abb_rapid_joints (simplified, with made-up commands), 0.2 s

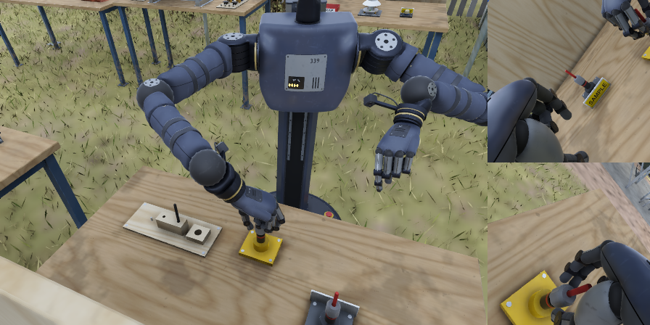R joints 88 35 -92 75 121 -67 -63, 580 -111 92, 1 -1 -100, -9 100 -1, 32, tips 15 23 124, 23 70 125, 6 70 126, -10 40 66, -22 39 59. L joints 55 57 -45 132 50 -69 27, 511 168 184, 37 -1 -93, -77 56 -31, 28, tips 15 -17 125, 15 -76 125, 6 -43 74, -10 -40 66, -21 -39 59. Torso joints 675. Base. Camera 1086 -73 705, -77 -11 -64, -10 99 -4
T_ROB_R: MoveAbsJ [88.3,34.7,-92.1,74.7,121.4,-66.8,-62.6], v10, fine, tool0;
T_ROB_R: g_MoveTo 32.0;
T_ROB_R: Set_thumb [14.9,23.4,124.2];
T_ROB_R: Set_index [23.2,70.2,125.2];
T_ROB_R: Set_middle [6.5,70.4,125.6];
T_ROB_R: Set_ring [-9.8,40.4,66.2];
T_ROB_R: Set_little [-21.6,39.1,59.4];
T_ROB_L: MoveAbsJ [55.2,57.3,-44.9,131.7,49.7,-69.2,26.9], v10, fine, tool0;
T_ROB_L: g_MoveTo 27.8;
T_ROB_L: Set_thumb [14.8,-16.9,124.5];
T_ROB_L: Set_index [14.8,-76.1,125.2];
T_ROB_L: Set_middle [6.5,-43.3,74.1];
T_ROB_L: Set_ring [-10.1,-40.1,66.3];
T_ROB_L: Set_little [-21.4,-39.1,59.4];
Set_torso [674.8];
Set_base [0.0,0.0,0.0];

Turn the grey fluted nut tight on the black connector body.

T_ROB_R: MoveAbsJ [88.4,24.3,-91.7,57.6,126.7,-87.7,-92.2], v400, fine, tool0;
T_ROB_R: g_MoveTo 32.1;
T_ROB_R: Set_thumb [14.2,24.0,124.3];
T_ROB_R: Set_index [24.1,70.2,125.2];
T_ROB_R: Set_middle [6.0,69.9,125.1];
T_ROB_R: Set_ring [-9.8,40.0,65.7];
T_ROB_R: Set_little [-21.4,39.1,59.4];
T_ROB_L: MoveAbsJ [55.7,57.3,-44.7,131.6,50.2,-69.5,26.8], v10, fine, tool0;
T_ROB_L: Set_thumb [14.9,-16.1,124.5];
T_ROB_L: Set_index [14.7,-76.0,125.1];
T_ROB_L: Set_middle [6.5,-43.9,73.3];
T_ROB_L: Set_ring [-10.1,-40.0,66.2];
T_ROB_L: Set_little [-21.1,-39.1,59.4];
Set_torso [671.6];
